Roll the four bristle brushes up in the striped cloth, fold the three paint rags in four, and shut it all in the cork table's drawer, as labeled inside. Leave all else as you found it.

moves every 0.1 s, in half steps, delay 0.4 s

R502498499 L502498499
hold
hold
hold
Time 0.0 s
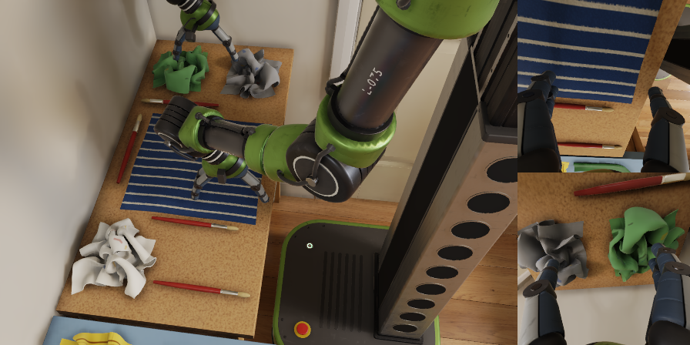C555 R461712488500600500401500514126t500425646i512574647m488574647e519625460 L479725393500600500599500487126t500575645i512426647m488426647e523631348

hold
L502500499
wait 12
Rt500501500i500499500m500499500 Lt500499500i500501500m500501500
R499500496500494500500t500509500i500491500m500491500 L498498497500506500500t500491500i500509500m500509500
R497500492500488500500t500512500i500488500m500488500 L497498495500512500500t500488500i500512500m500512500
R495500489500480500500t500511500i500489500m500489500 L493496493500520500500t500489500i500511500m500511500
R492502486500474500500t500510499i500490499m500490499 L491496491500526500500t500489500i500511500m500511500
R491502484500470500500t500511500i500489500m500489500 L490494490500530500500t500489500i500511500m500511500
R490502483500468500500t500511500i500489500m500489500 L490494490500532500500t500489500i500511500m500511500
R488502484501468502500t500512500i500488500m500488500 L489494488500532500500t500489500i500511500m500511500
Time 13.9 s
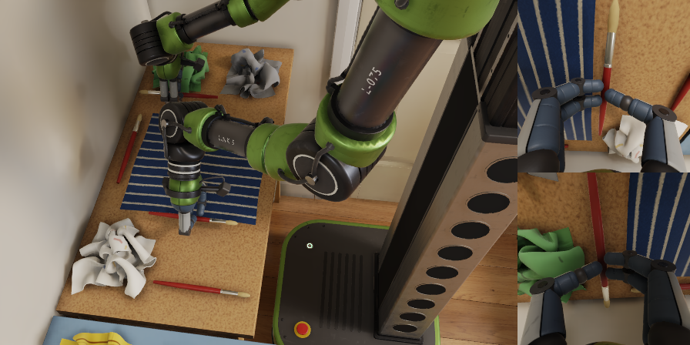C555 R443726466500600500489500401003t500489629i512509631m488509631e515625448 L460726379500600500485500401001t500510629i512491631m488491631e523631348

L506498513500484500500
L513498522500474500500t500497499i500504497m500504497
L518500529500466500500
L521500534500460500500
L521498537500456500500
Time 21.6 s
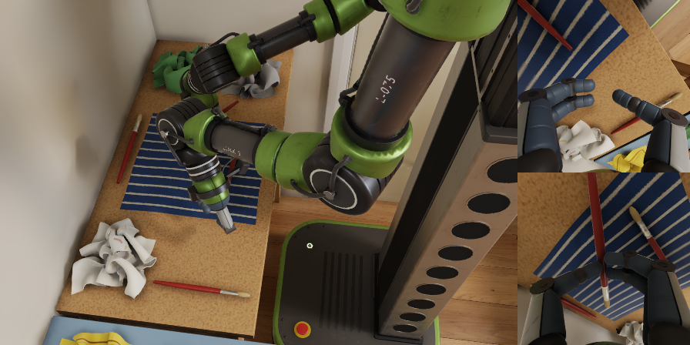C555 R464721437500600500571500430003t500489629i512509631m488509631e553632448 L473721375500600500550500413022t500520629i512481631m488481631e528632343

R534510444500460500500 L491498445498542501500
R533510447500460500500 L490500448498540501500
R530512452500460500500 L489508436498538501500
R529512455500460500500 L489516422498536501500
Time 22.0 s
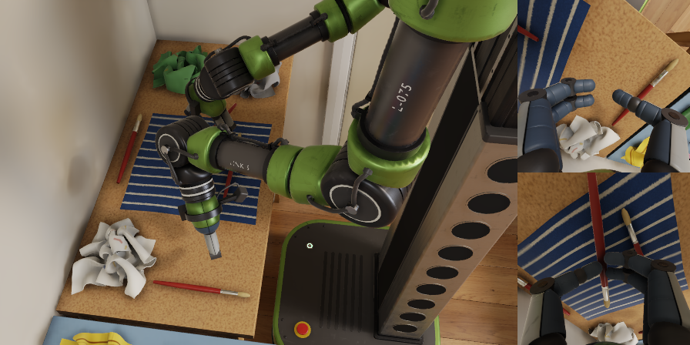C555 R468721431500600500586500448003t500489629i512509631m488509631e558632449 L470721363500600501527501404022t500520629i512481631m488481631e534632339

R524510461500466500500 L490520424500532500500
R520506469498472501500 L493518439500526500500
R512504482 L498512462498518501500
hold
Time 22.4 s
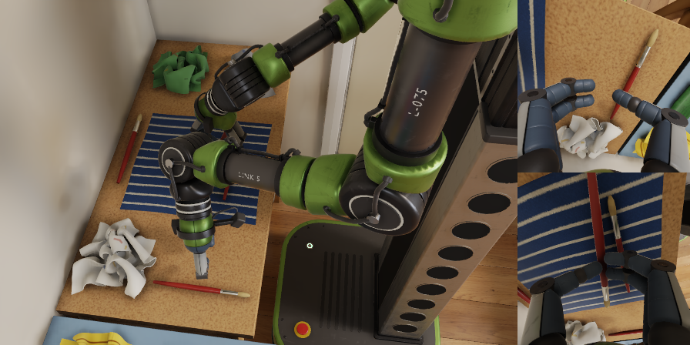C555 R473723422500600500595500469003t500489629i512509631m488509631e560632451 L468721354500600500504500400022t500520629i512481631m488481631e539632336

hold
R503500500499498498500
R503498500
R502498499
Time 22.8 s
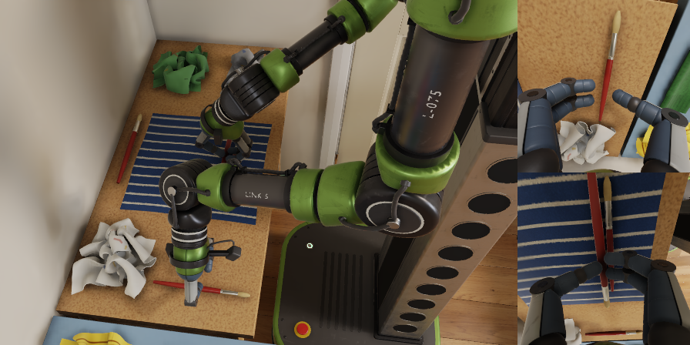C555 R476725417499600500599501485003t500489629i512509631m488509631e561631453 L466724344501600500488500401022t500520629i512481631m488481631e542632336

hold
hold
R504502499500502500500 L502502499
R510504500 L500508500
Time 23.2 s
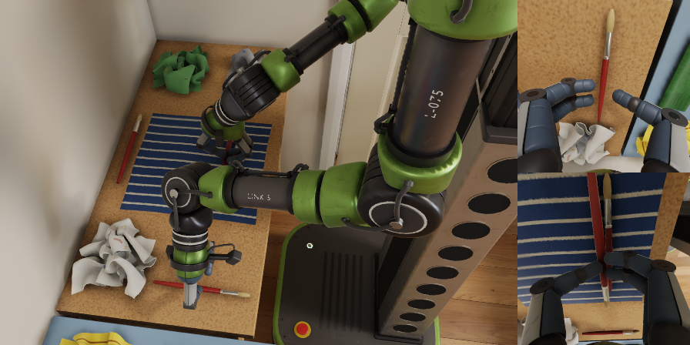C555 R476725416500600499599500487003t500489629i512509631m488509631e562631453 L466724343500600500486500401022t500520629i512481631m488481631e543632335

R517506500 L500514500
R522510499500502500500 L501520502500502500500
R523512498500504500500 L503522500
R523514498 L503524500
R522516499 L500524500501502502500
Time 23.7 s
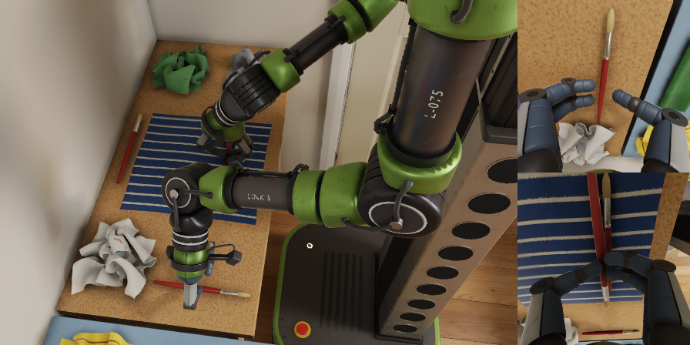C555 R477725416500600499599500486003t500489629i512509631m488509631e561631453 L466725343500600500486500401022t500520629i512481631m488481631e543632336

R519520499500502500500 L500524500
R513520498 L500520500
R509516499 L501516502500502500500
hold
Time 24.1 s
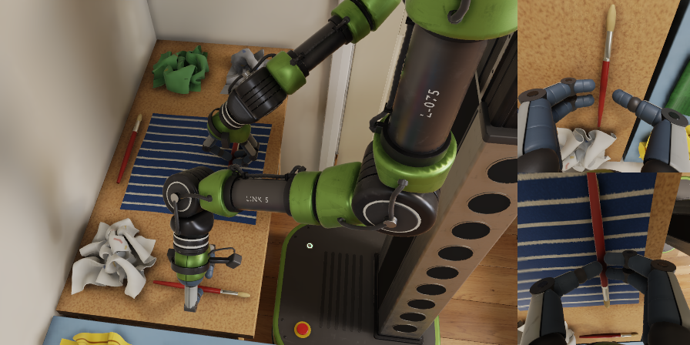C555 R480727416500600499599500485003t500489629i512509631m488509631e563631454 L466728343500600500486500401022t500520629i512481631m488481631e541632336

hold
hold
L502500499
hold
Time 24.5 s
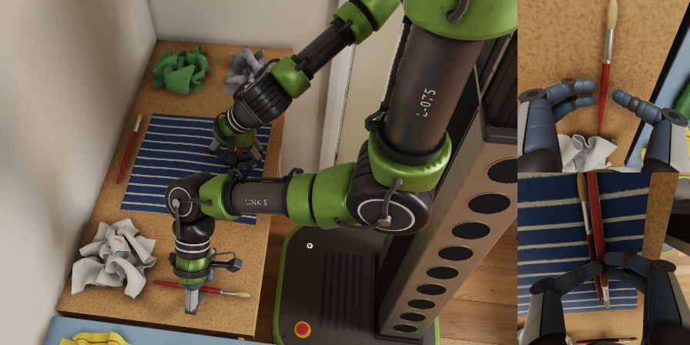C555 R482730416500600499599500484003t500489629i512509631m488509631e562631454 L466732343500600500485500401022t500520629i512481631m488481631e539632337

hold
R500500500t500502499i500498499m500498499
Rt500500499i500499500m500499500
Rt500498500i500502500m500502500
Rt500497500i500504500m500503500
Rt500494501i500507500m500507500
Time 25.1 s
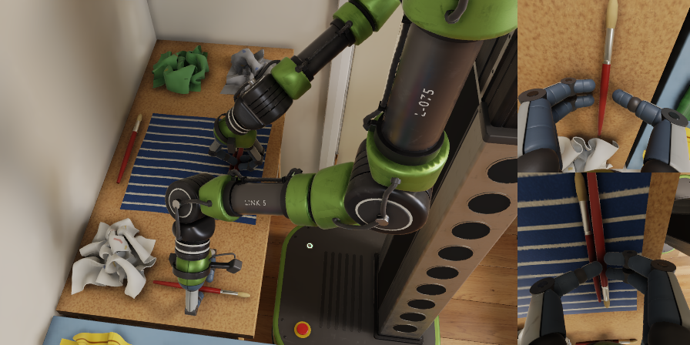C555 R483731416500600499599500484003t500489629i512509631m488509631e562631454 L466733343500600500484500401022t500520629i512481631m488481631e539632337

Rt500491501i500510500m500510500
hold
Rt500495500
hold
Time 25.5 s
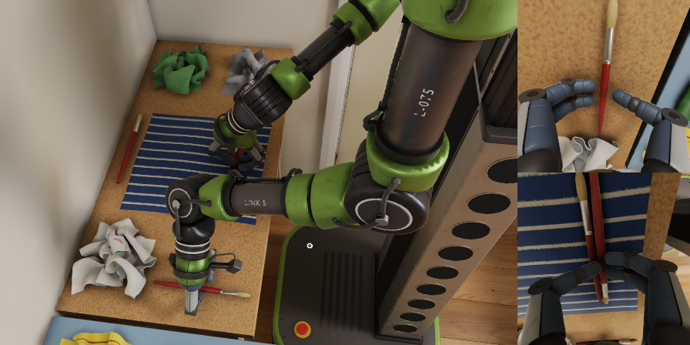C555 R482731416500600499599500484007t500487629i512511631m488511631e562631454 L466733343500600500484500401022t500520629i512481631m488481631e539632337

hold
hold
hold
hold
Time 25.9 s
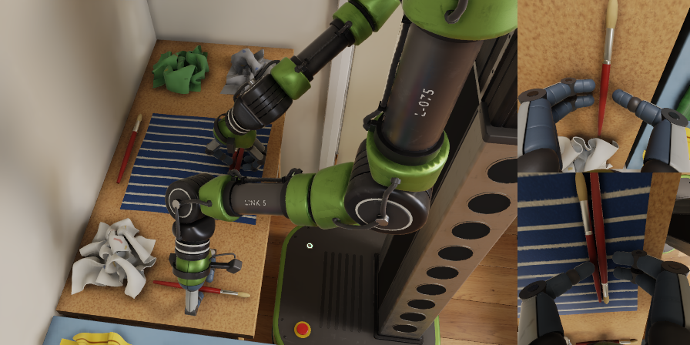C555 R482731416500600499599500484024t500479630i512520631m488520631e562631454 L466733343500600500484500401022t500520629i512481631m488481631e539632337

hold
hold
hold
L503500500
L503502500
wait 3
L502500499
hold
hold
Lt500495500i500505500m500505500
L501500502
Li500505500m500505500
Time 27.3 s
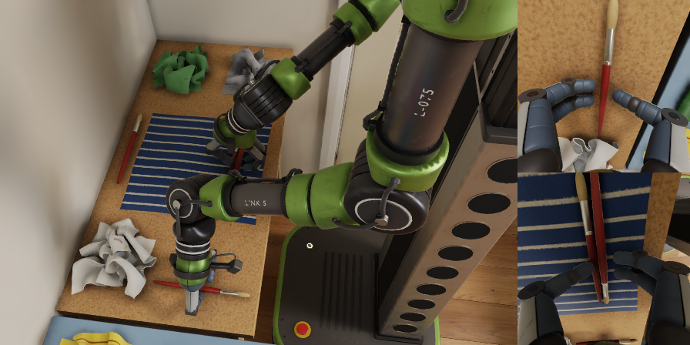C555 R482731416500600499599500484024t500479630i512520631m488520631e562631454 L466733343500600500484500401022t500520629i512481631m488481631e539632337

Lt500495500i500505500m500505500
Lt500495500i500505500m500505500
Lt500495500i500505500m500505500
Lt500495500i500505500m500505500
Lt500500501i500505500m500505500
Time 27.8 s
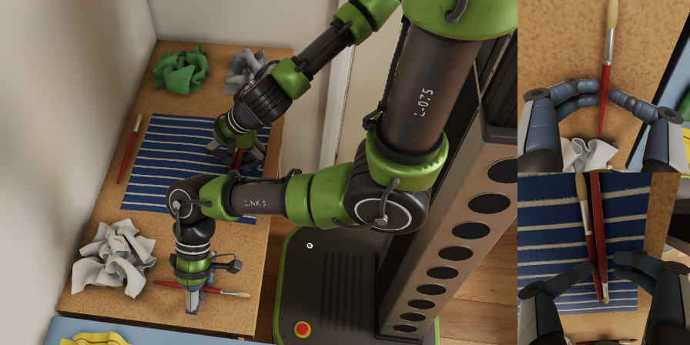C555 R482731416500600499599500484024t500479630i512520631m488520631e562631454 L466733343500600500484500401013t500515629i512485631m488485631e538632337

Lt500499499i500501499m500501499
Lt500497498i500502498m500502498
Lt500496497
Li500503498m500503498
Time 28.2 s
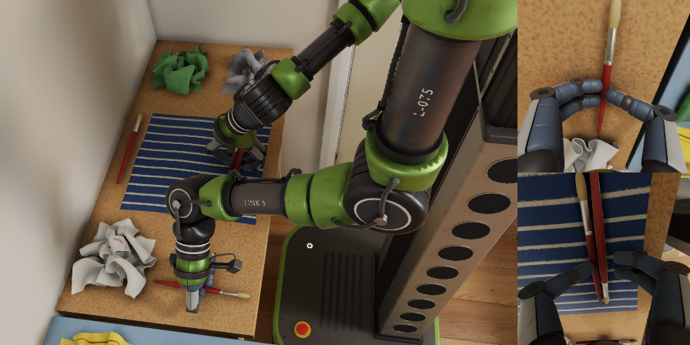C555 R482731416500600499599500484024t500479630i512520631m488520631e562631454 L466733343500600500484500401003t500510630i512490631m488490631e538632337

L502500499
Lt500497499
L502502499
hold
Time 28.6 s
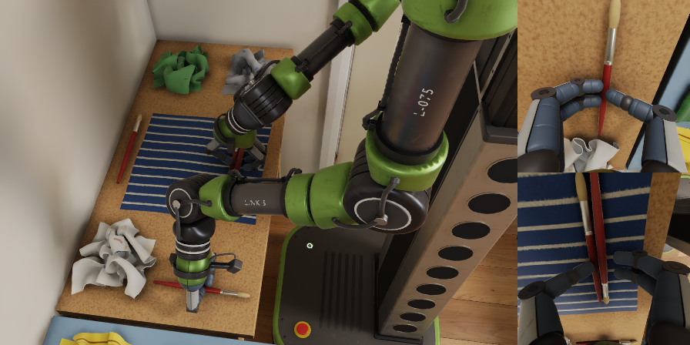C555 R482731416500600499599500484024t500479630i512520631m488520631e562631454 L466733343500600500484500401002t500510629i512490631m488490631e538632337

hold
L502500499
hold
hold
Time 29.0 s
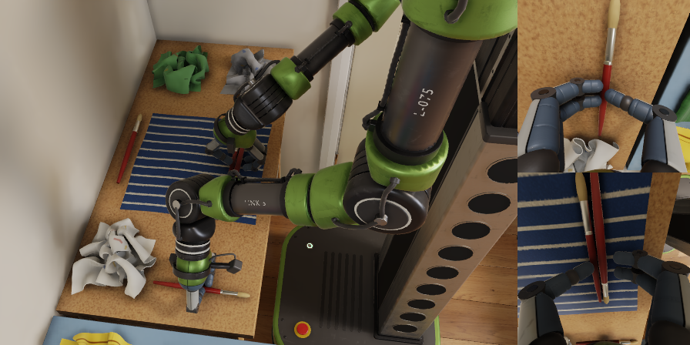C555 R482731416500600499599500484024t500479630i512520631m488520631e562631454 L466733343500600500484500401002t500510629i512490631m488491631e538632337

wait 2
R502492499 L503494500
R502484499 L503486500
R503476500 L503478500
R503474500 L500474500
R503474500 L500474500
R503476500 L500474500
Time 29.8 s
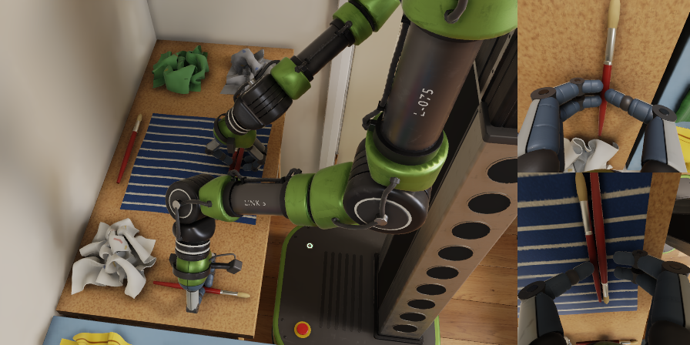C555 R482730416500600499599500484024t500479630i512520631m488520631e562631454 L466733343500600500484500401002t500510629i512491631m488491631e539632337

R503476500 L502474499
R503476500 L502476499
R502482499 L503482500
hold
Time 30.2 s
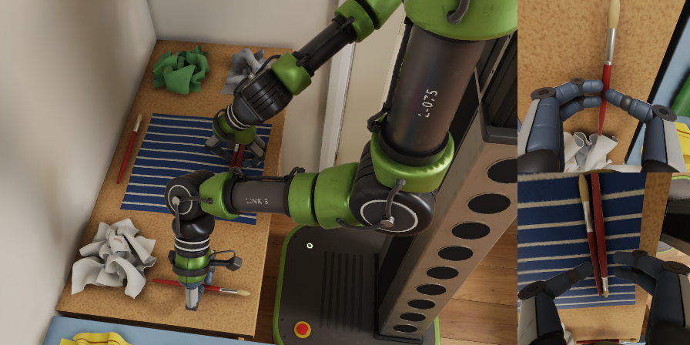C555 R482727416500600499599500484024t500479630i512520631m488520631e564631455 L466729343500600500484500401002t500510629i512490631m488491631e540632336

hold
L500498500
hold
hold
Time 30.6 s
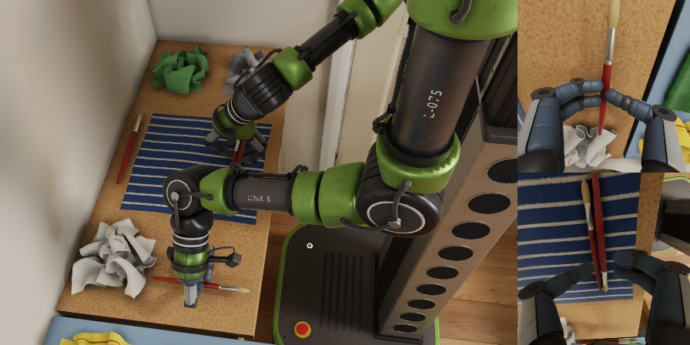C555 R483723416500600499599500484024t500479630i512520631m488520631e565631456 L466726343500600500484500401002t500510629i512490631m488491631e542632336

hold
R486500505501500502500 L502498503500508500500
R470500509 L503496508500516500500
R446500516 L503496515500526500500
R426500523500498503500 L505494521500536500500
R414500527501498504500 L506494523500542500500
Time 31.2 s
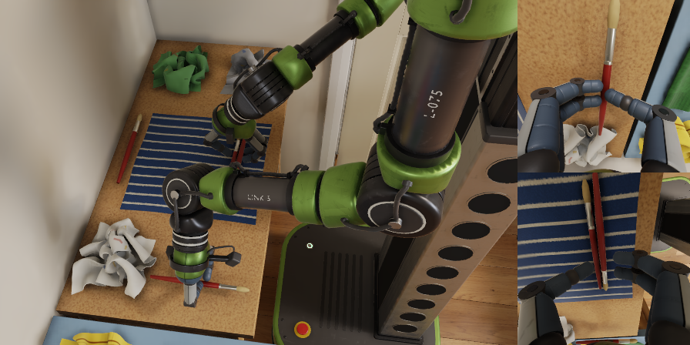C555 R483723416500600499599500484024t500479630i512520631m488520631e565631456 L466725343500600500484500401002t500510629i512490631m488491631e542632336

R410500529 L507494524500544500500
R410500529501500504500 L506494525501546502500
R410500529 L506494525501546502500
R408500529501498504500 L506492525500546500500
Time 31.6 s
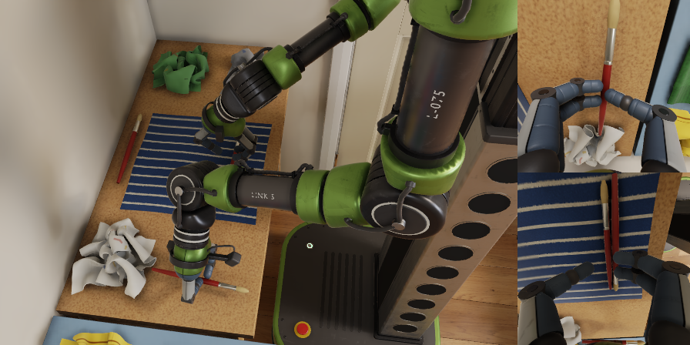C555 R474723418500600500599500485024t500479630i512520631m488520631e560632451 L466725346500600500469500405002t500510629i512490631m488491631e545632334

R408500529 L506492525500546500500
R408500529501498504500 L504492527502546499500
R410500529501500504500 L507494527503544500500
R410500529501500504500 L507494527501544502500
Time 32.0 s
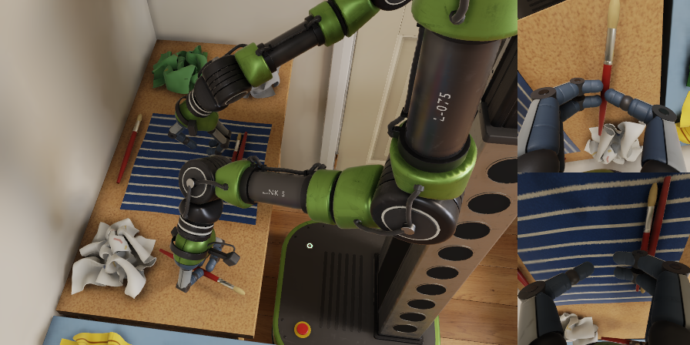C555 R461723422498600500599502485024t500479630i512520631m488520631e553632448 L467724349500600500449500414002t500510629i512490631m488491631e547631333

R410498529501500504500 L506494525501544502500
R409498527501498504500 L506492525500546500500
R410498529 L506494523500544500500
R424500524 L505494521500538500500
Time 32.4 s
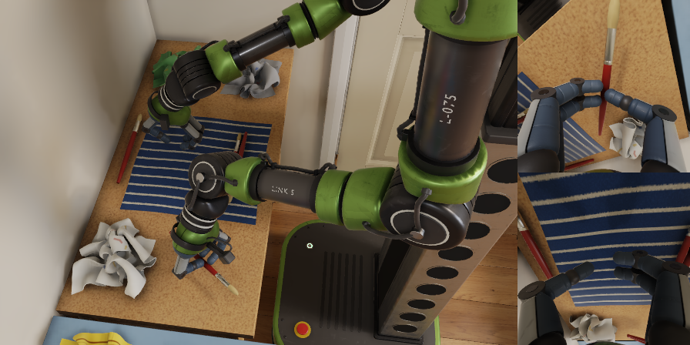C555 R445724427496600500599504486024t500479630i512520631m488520631e540631444 L468723353501600500429500430002t500510629i512490631m488491631e550631331

R441500520502500503500 L504496517500530500500
R465498513 L504496512500520500500
hold
hold
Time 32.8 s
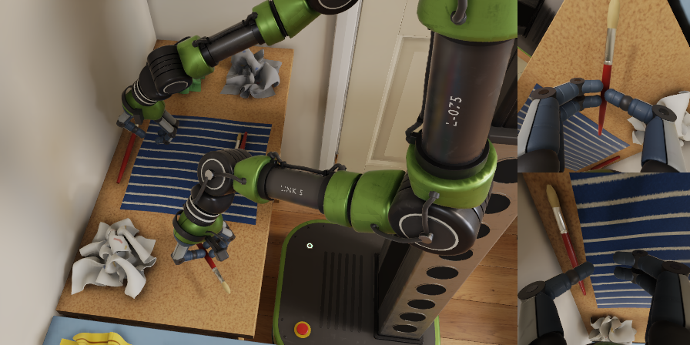C555 R430724432494600500599506486024t500479630i512520631m488520631e526629443 L468722357500600500414500450002t500510629i512491631m488491631e553630329

Rt500496500
hold
Rt500495501
Rt500494501
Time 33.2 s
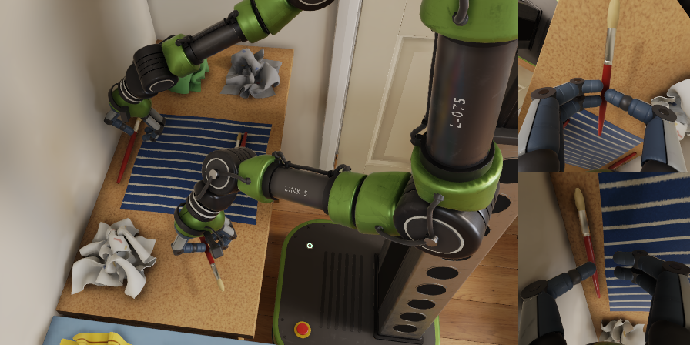C555 R424724434493600501599508487022t500482629i512520631m488520631e519626442 L469721359500600500407500462002t500510629i512490631m488491631e554630328

R488494501t500493501
L500500503
Rt500493501
hold
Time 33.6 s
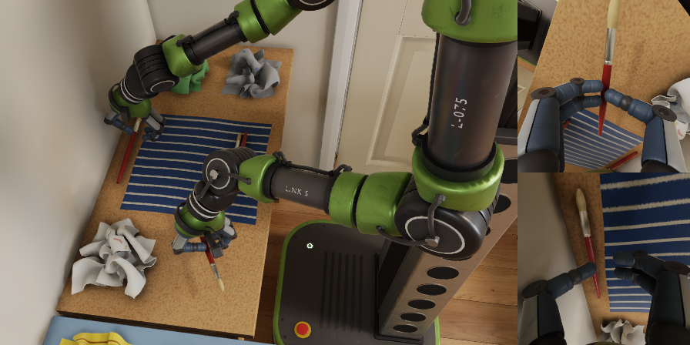C555 R424725434492600502599508487021t500482629i512520631m488520631e519626442 L469721360500600500407500462002t500510629i512491631m488491631e554630328

Rt500493500 L498500501
Rt500493500
Rt500493500
Rt500493501
R490492503t500493501
R496490501t500493501
R504490499
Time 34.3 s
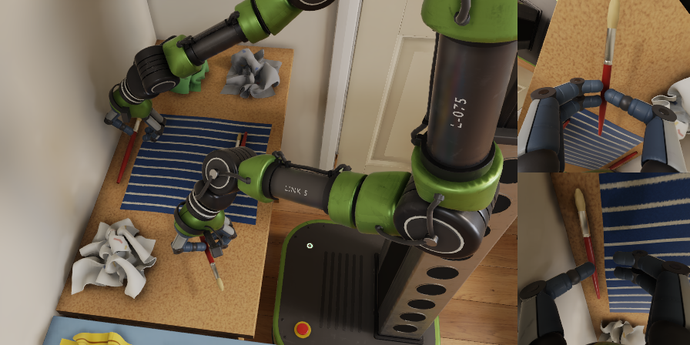C555 R424725434492600502599508487024t500480629i512520631m488520631e519626442 L469721360500600500407500462002t500510629i512490631m488491631e553630328

R516488498
R528488495
R538490495 L503500500
R543494494499500498500t500503500
R535494495t500505500
R527496496t500505500
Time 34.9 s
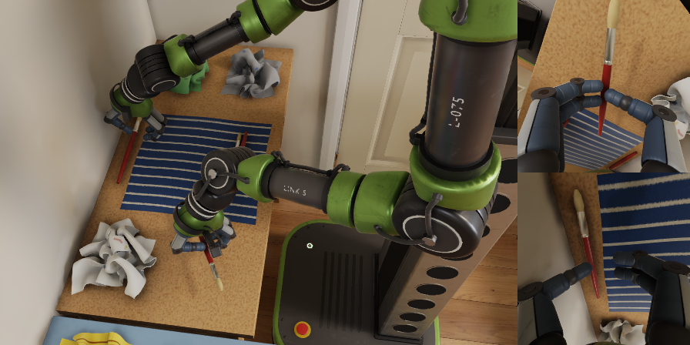C555 R425724434492600502599508487028t500475630i512520631m488520631e521627442 L468722360500600500407500462002t500510629i512490631m488491631e553630328

hold
hold
hold
hold
